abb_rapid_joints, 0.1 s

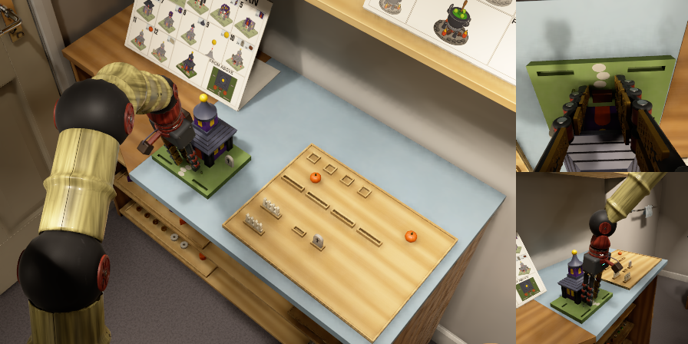R joints -12 31 32 73 -12 34 45, 722 110 43, 19 -8 -98, 41 91 0, 35. Torso joints 248. Base. Camera -185 -347 1305, 58 18 -80, 29 -96 0
MoveAbsJ [-11.5,31.3,32.3,73.2,-11.7,33.7,44.8], vmax, fine, tool0;
g_MoveTo 35.1;
Set_torso [247.9];
Set_base [0.0,0.0,0.0];

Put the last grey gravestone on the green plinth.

MoveAbsJ [-11.6,30.3,32.2,73.8,-11.6,34.2,44.7], vmax, fine, tool0;
